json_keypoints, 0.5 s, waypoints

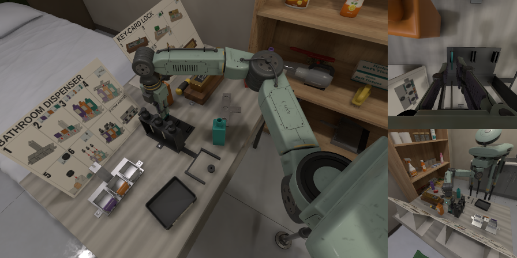R 795 96 849, 0 0 -100, -94 -34 0, 18. Base. Camera 258 271 1509, 48 -28 -83, -61 -79 -9
{"arm": {"points": [794.5, 96.4, 968.7, 812.3, 102.6, 848.7, 776.8, 89.8, 848.7]}, "base": [0.0, 0.0, 0.000]}

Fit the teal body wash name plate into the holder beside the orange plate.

{"arm": {"points": [794.8, 96.6, 954.3, 812.7, 101.6, 834.2, 776.8, 89.0, 834.3]}, "base": [0.0, 0.7, 0.000]}
